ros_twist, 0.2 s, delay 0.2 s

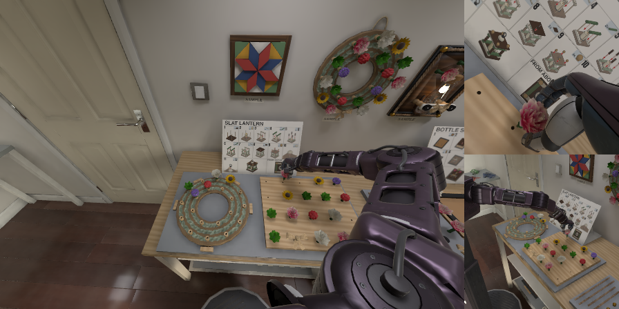R 450 -491 112, 0 0 -100, 94 -34 0, 47, tips 13 9 104, 20 68 105, 5 68 105, -8 34 50, -18 34 45. Base. Head -26 44. Camera 125 -40 711, 65 -31 -70, -44 -90 0

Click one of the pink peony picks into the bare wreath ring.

twist: {linear: {x: 0.052, y: 0.112, z: 0.099}, angular: {x: 0.00, y: 0.00, z: 0.00}}
gripper: {position: 0.032}
thumb: {thumb_x: 0.000, thumb_y: 0.000, thumb_z: 0.000}
index: {index_x: 0.000, index_y: 0.000, index_z: 0.000}
middle: {middle_x: 0.000, middle_y: 0.000, middle_z: 0.000}
ring: {ring_x: 0.000, ring_y: 0.000, ring_z: 0.000}
little: {little_x: 0.000, little_y: 0.000, little_z: 0.000}
cmd_vel: {linear: {x: 0.000, y: 0.000}, angular: {z: 0.00}}
head: {pan: 0.00, tilt: 0.00}
